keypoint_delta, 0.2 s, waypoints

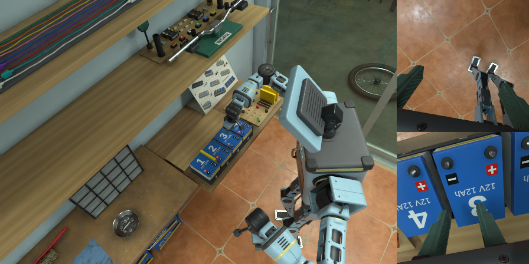R 9 1312 992, -14 98 11, -64 -1 -77, 36. L 80 1244 341, 0 100 0, -5 0 100, 104. Base. Camera 1474, -11 79 60, 99 14 0

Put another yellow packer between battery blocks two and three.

R536500539503501501502501501 L500500500500501500500501500 B500500500
